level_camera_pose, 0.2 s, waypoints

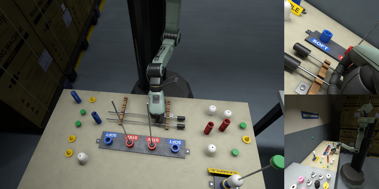R 34 874 434, 9 99 -9, -15 -8 -99, 0, tips 23 48 127, 26 64 129, 8 52 79, -13 49 71. Base. Camera 888, -7 83 56, 100 8 0
R509718359509599491485492401000t500500500i500500500m500500500r500500500 B500500500

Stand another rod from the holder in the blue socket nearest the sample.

R509711358509599491485492401000t502516490i503486490m500500499r500501498 B501500500
